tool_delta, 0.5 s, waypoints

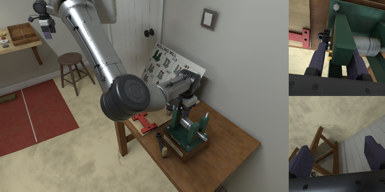R -644 478 1161, 0 100 0, -11 0 99, 94. L 172 578 537, 0 100 0, 59 0 -81, 40. Base. Camera 767, 0 67 74, 100 0 0

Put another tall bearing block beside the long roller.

R500500500 L492460413500500503504 B500500500
